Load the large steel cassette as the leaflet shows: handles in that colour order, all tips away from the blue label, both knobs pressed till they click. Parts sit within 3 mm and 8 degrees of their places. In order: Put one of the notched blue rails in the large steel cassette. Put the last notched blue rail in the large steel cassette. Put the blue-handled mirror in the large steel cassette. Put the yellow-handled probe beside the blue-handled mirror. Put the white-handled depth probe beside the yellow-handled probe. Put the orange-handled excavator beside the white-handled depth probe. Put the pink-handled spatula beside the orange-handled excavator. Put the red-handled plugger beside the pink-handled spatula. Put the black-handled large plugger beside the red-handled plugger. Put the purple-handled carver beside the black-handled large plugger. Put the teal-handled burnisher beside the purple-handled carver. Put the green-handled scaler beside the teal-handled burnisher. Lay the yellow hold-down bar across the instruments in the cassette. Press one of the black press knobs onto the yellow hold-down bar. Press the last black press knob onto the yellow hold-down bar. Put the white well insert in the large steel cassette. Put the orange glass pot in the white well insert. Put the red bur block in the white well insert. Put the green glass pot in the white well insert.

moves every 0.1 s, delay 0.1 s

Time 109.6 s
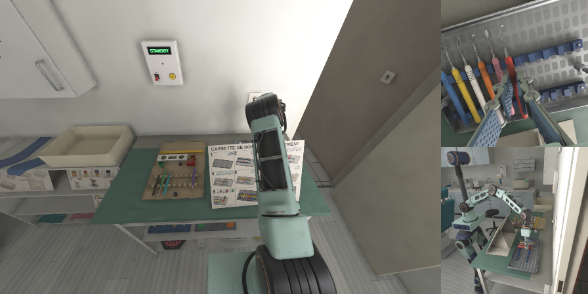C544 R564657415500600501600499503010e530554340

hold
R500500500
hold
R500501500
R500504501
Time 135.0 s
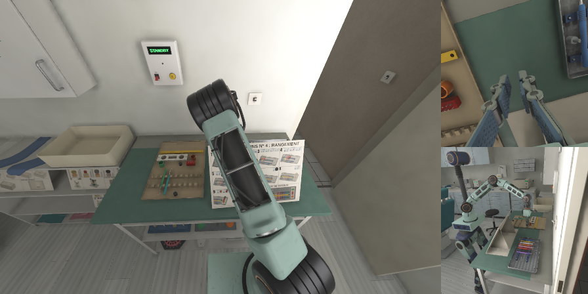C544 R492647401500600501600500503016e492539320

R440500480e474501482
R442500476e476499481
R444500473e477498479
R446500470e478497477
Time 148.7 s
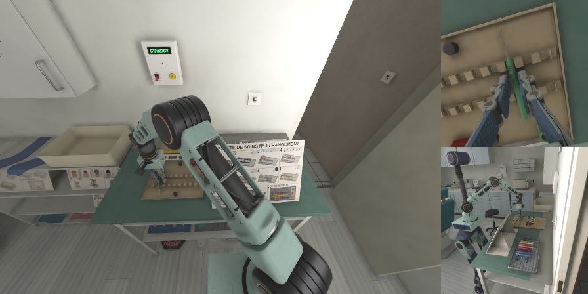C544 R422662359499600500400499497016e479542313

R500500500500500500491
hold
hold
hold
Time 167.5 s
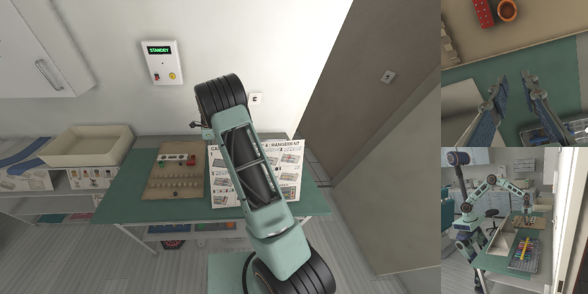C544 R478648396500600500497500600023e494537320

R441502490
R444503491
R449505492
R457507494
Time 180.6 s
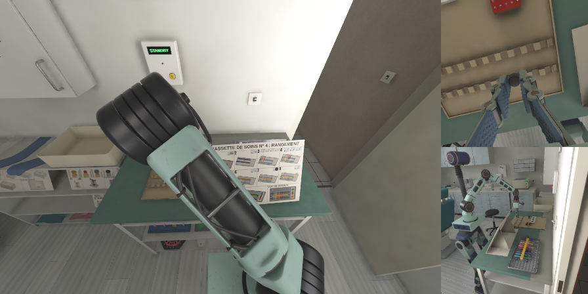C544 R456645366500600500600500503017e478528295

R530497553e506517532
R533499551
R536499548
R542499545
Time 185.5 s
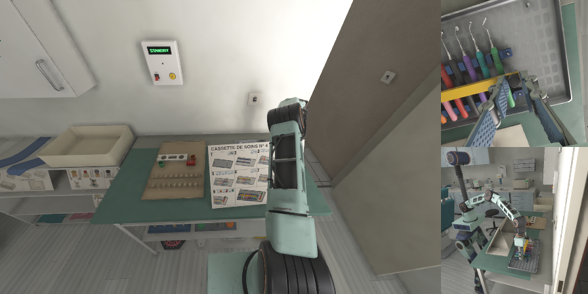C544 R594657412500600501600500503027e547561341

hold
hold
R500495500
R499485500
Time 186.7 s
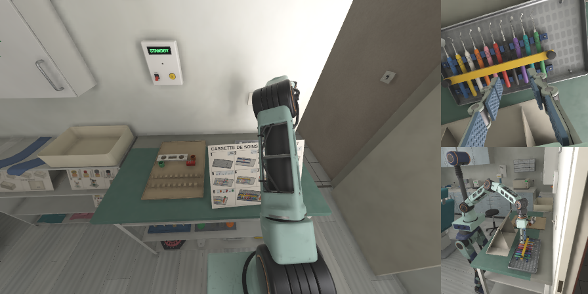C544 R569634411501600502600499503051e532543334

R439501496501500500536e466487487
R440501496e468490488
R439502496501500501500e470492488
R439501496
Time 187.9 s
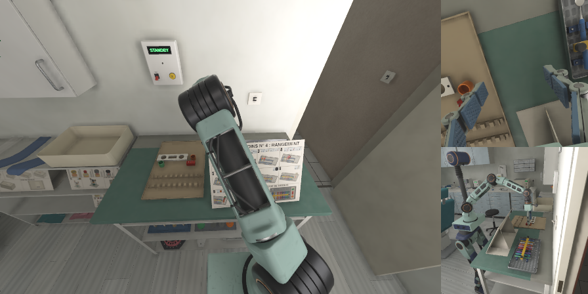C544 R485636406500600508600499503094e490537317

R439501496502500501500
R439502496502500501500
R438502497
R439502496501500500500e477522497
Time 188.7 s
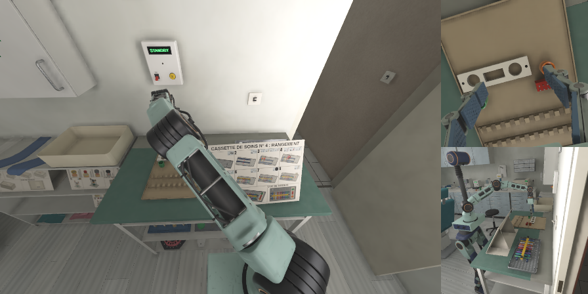C544 R434640403501599512600499502094e471557316

R473531499
R486531499
R496526501
R499519501
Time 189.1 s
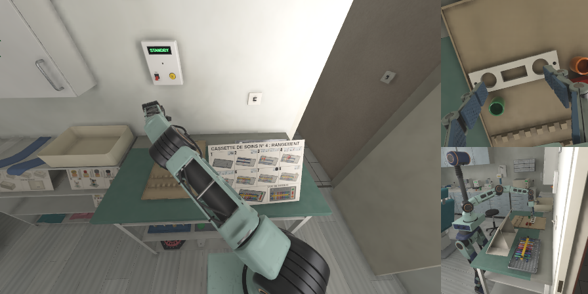C544 R426653402500599512600499503094e468567318

R500510501
hold
hold
R500505500
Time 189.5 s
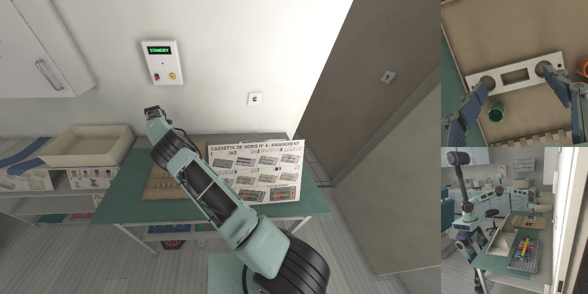C544 R426656402500599513600500503094e468568318

R500511500
R500516500
R500517500
R500515500
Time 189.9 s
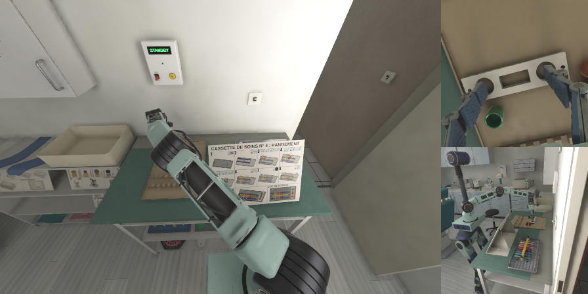C544 R426662402500599513600500503094e468571319

R500510500
R500505500
hold
hold
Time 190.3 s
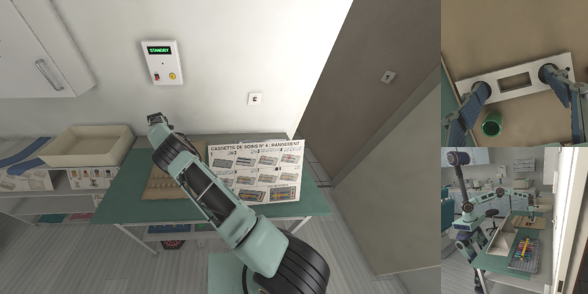C544 R426664402500599513600500503094e468572319

R500500500501500501480
hold
R500500500500500500500
hold
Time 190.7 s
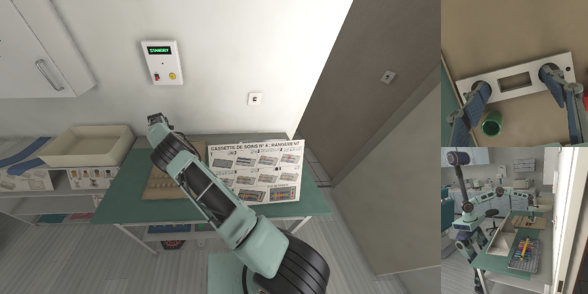C544 R425664402499599513600501503085e467571319

hold
hold
R500492500
R501482500
R506470500
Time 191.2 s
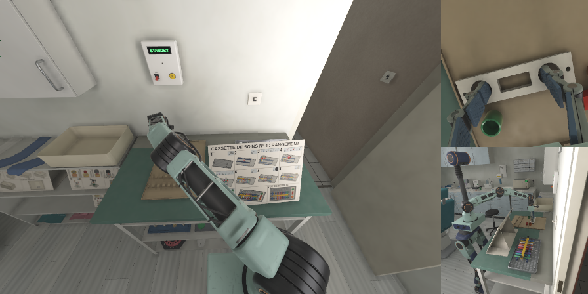C544 R426662402499599513600501503085e468570318

R515464501500501500500
R531466503499504500500
R547472504499508500500e511466493
R558481505499511500500
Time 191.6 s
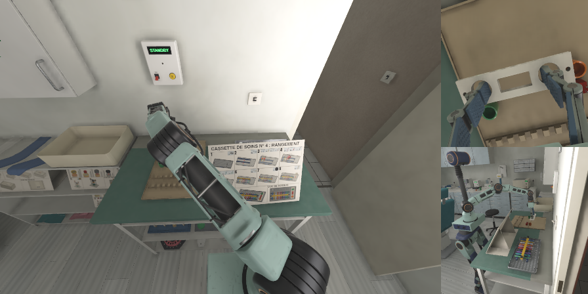C544 R436648403499599513600501499084e472555315

R560489505499512500500
R562495506499513500500
R562498506498514500500
R563499505498516499500
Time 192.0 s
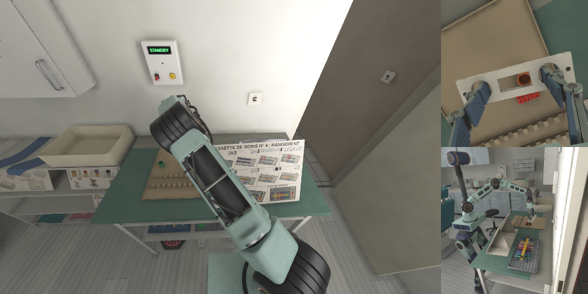C544 R462644405501599512598502480084e480545316

R561499505499517500500e514492506
R562500505499518500500
R562500506499518500500
R563500506499519499500
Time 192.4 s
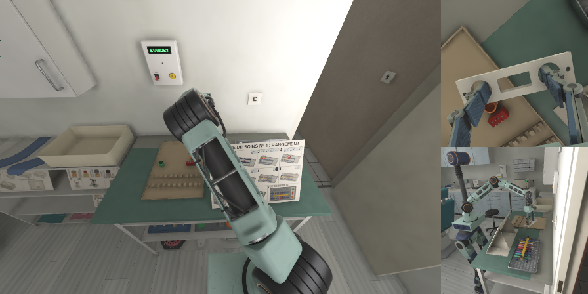C544 R489644408503599510590502456084e487542319

R562500506499519499500
R562500505500520499500
R563500506500520499500e519505514
R562499506500519499500e519507515
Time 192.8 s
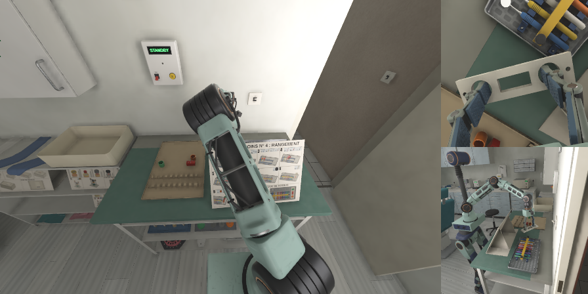C544 R516644410506600507573501432084e496543325

R561500506500519499500e522508516
R563500506500519499500e525510517
R563500505501519499500e526512518
R562499506501518499500
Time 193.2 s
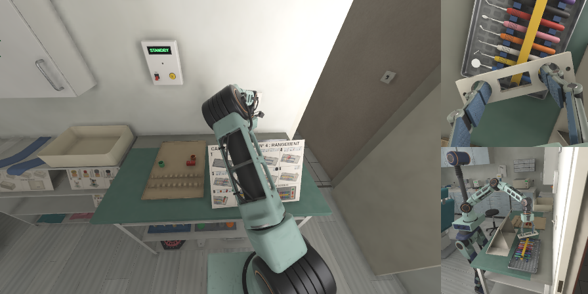C544 R540644412508600505554500416084e504546331

R561499506501517498500
R563500506501516498500
R562501506501515499500
R563502506501515499500
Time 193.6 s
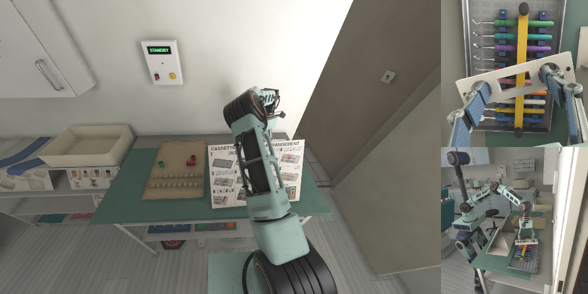C544 R570644415511599503527500404084e522554339

R562505506501514499500
R558510505501511499500
R551515505501509499500
R538522504501506499500
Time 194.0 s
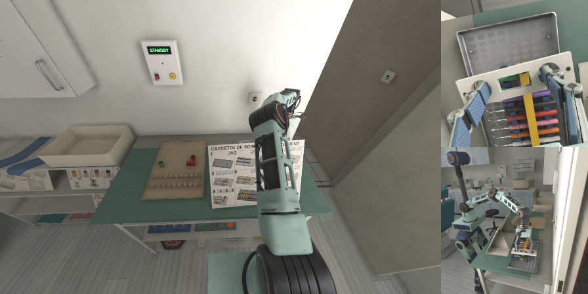C544 R596647417512599501508500400084e542566343

R524526503501504499500
R511523502
R503517501
R499510500
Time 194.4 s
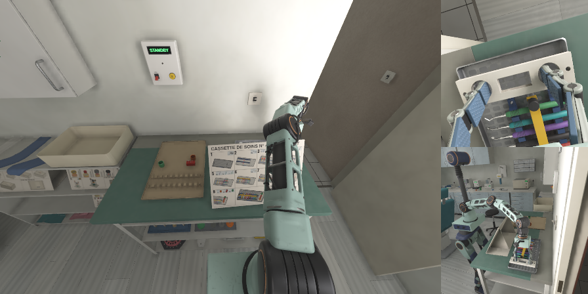C544 R605657418513599501503501400084e548573344

hold
hold
hold
hold
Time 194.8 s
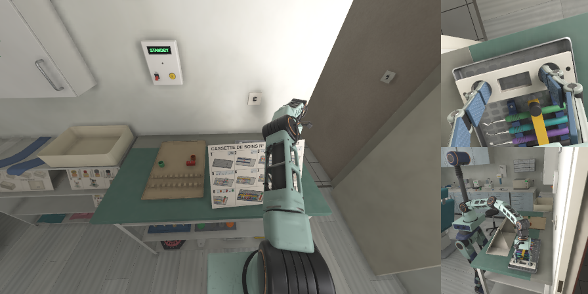C544 R605659418513599501503501400084e548574345

R500502500
R501504500e499505501
R501506500
R500505500
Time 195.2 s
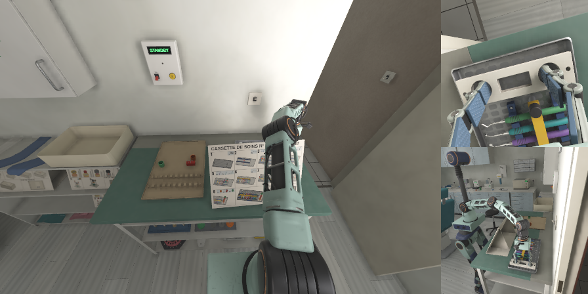C544 R605660418513599501503501400084e548575345

R500505500
R500506500
R500506500
R500506500
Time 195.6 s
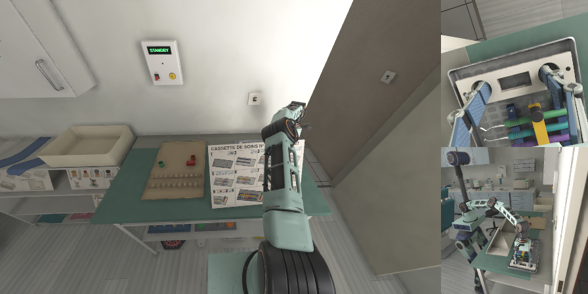C544 R605663418513599501503501400084e548576345

R500505500
R500505500
R500503500
hold
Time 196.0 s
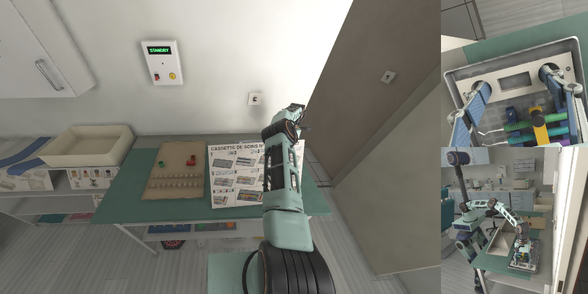C544 R605665418513599501503501400084e548577345

hold
R500500500
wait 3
R500500500500500500510
hold
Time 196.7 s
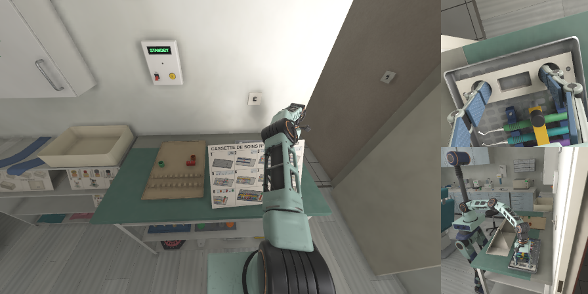C544 R605665418513599501503501400085e548577345

hold
hold
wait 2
R500492500
R499483500
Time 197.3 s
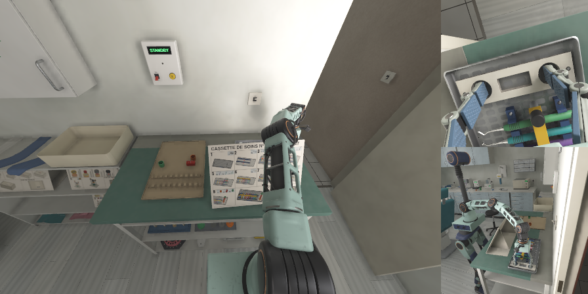C544 R605665418513599501503501400095e548577345

R494471499500499500500
R485465498500497501500
R467465496499493501500
R450471494498490501460
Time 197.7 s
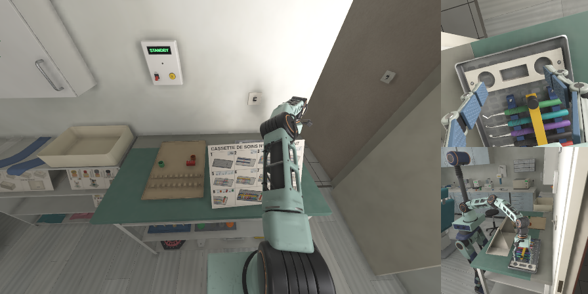C544 R601652417513599502506501400095e541565344

R439481492498487501460
R438489492497485501460e454475489
R436495491497484502460e457480488
R436498492497483502471e461483486
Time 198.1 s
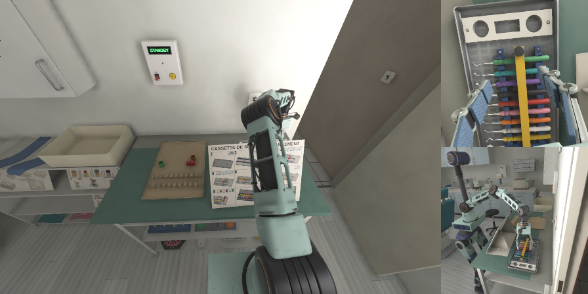C544 R575645414511599502527499404064e521553339

R437500492497482502500
R436501492497481502500
R437501492498480502500
R436500492498480502500
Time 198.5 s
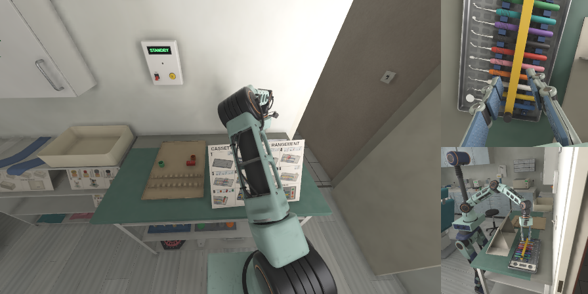C544 R547645411508600501552497415042e507546332

R436500491498480502500e474492485
R436500492498480502500e475494486
R437500492498480502500e478496487
R437500492499481503500e480497487
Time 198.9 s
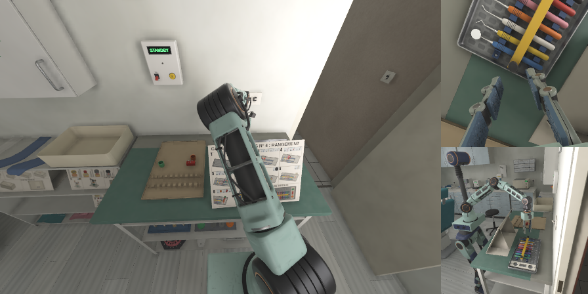C544 R519645407505600501576497435042e496543325

R437500492499482503500
R436500492499483502500
R437500493499484502500
R437502492499485502500
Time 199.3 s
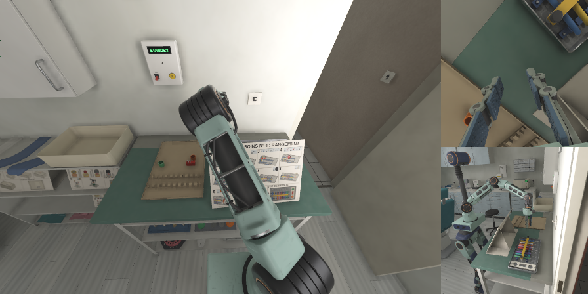C544 R496644405502600501589498454042e490542321

R439503492500487502500
R444504493500489501500
R453506494500492501500
R462509495500496501500e485513497
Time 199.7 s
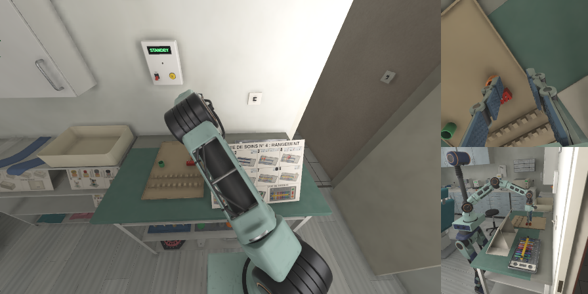C544 R467646401501600501597500475042e481547319

R476511498
R488512499
R497508500
R499503500
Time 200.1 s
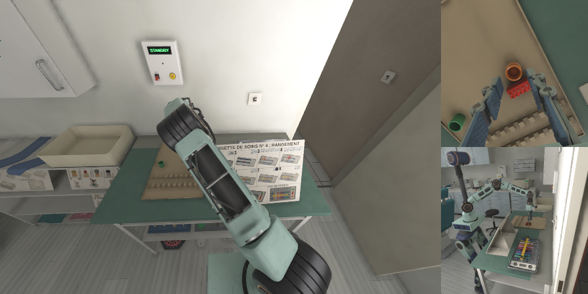C544 R458650400500600501597500476042e477551318

hold
R500500500500499500500
hold
hold
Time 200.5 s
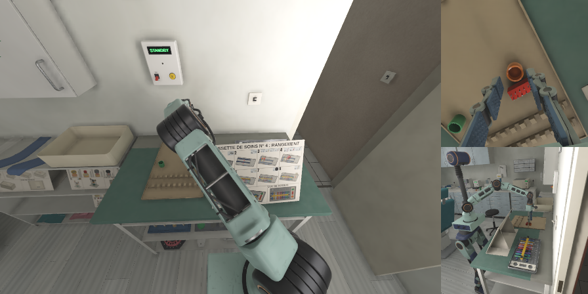C544 R457651400500600501597500477042e477551319

R501505500
R501512500
R501518500
R500519501
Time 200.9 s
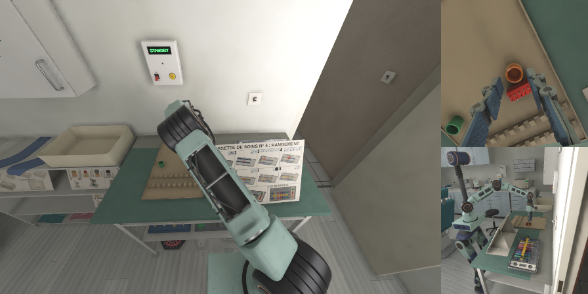C544 R458654400500600501597500477042e477553319

R500516500
R500511500
R500506500
hold
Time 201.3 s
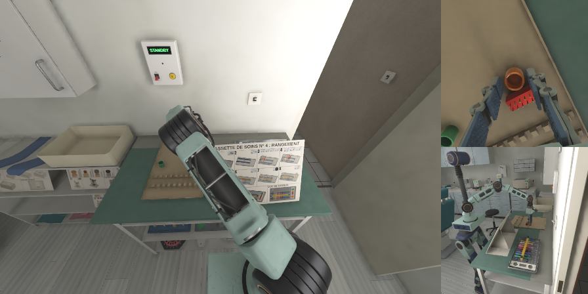C544 R458660400500600501597500477042e477556320

hold
R500500500500500500483
hold
hold
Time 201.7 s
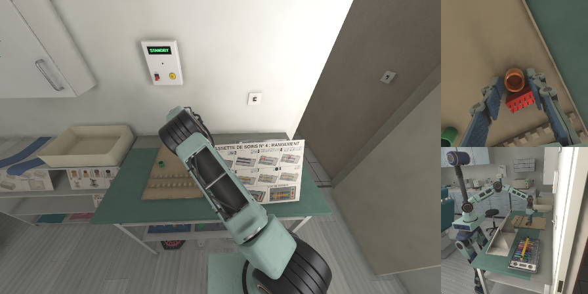C544 R458660400500600501597500477038e477556321

hold
hold
hold
R500492500500500500494
R500482500
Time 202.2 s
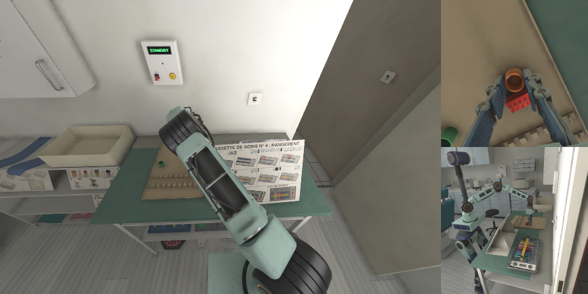C544 R458660400500600501597500477030e477555320

R501470500
R501461500
R504450501
R511446502e509480493
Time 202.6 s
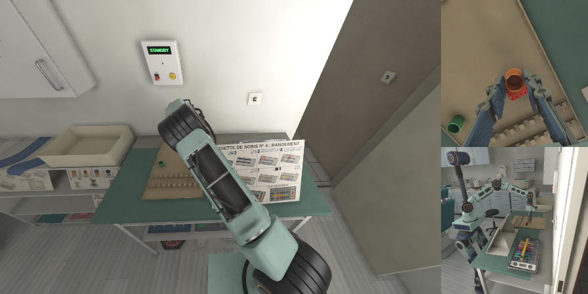C544 R458646400500600501597501477030e479547317

R525452506
R538463510500498500500
R550479511
R558492508499498500500
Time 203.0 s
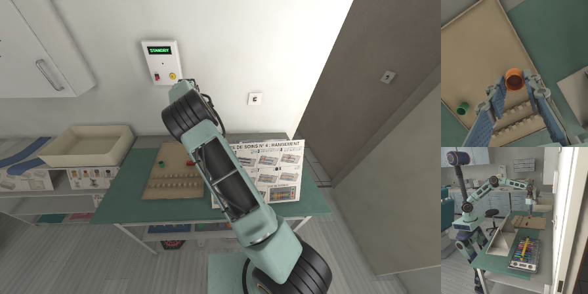C544 R471627403500600501598501479030e487539317

R560499505499497500500
R562500503500497500500e521489504
R562500501500497500500
R562501500500497499500
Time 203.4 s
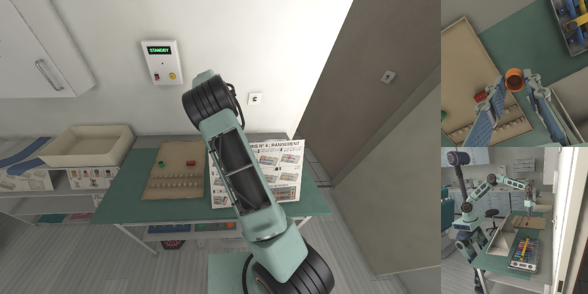C544 R497626405499600501598501483030e497534319

R562501500500497499500
R562501500500497499500
R562501500500497500500
R562500500500497500500e525500509
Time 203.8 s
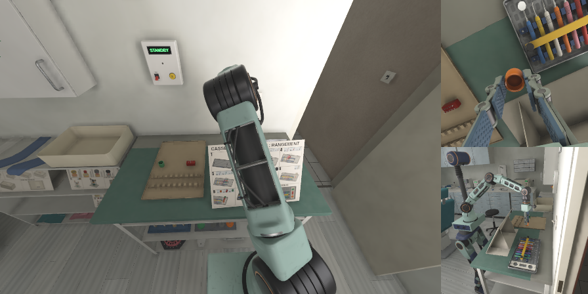C544 R524627405500600501599501487030e509532322

R561500500500496499500
R561501500500496499500
R561501500500497499500
R561501500500497500500
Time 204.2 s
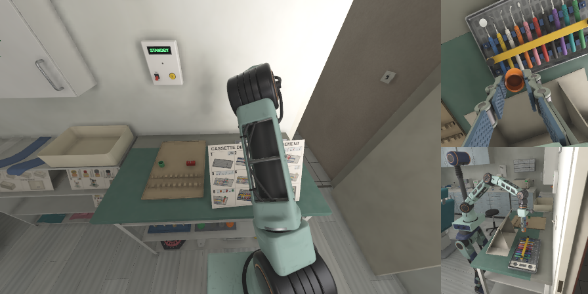C544 R551627405500600500600500493030e521533326

R561501500500497500500
R561501500500497500500e532513511
R562502499501497499500e533514511
R560505500501497499500e535517510
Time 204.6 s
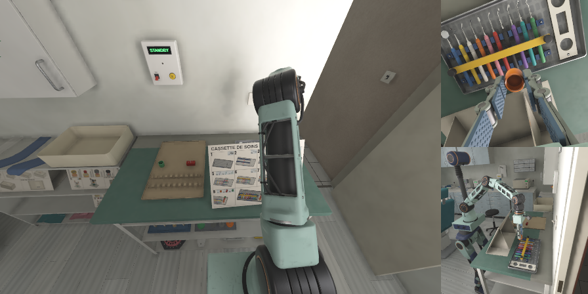C544 R577627405499600500600501498030e536539331

R557514500e536522511
R553525500500498499500e535527511
R540537500500497499500e527527510
R525544501e518525509
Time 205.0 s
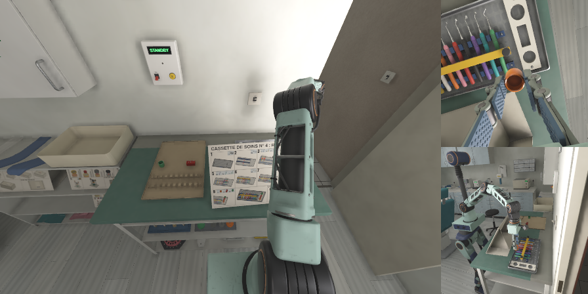C544 R601635404500600500600500501030e551550335

R512542501501499499500e508519508
R504537500e503514506
R500527500e500509504
R499518500e500507504
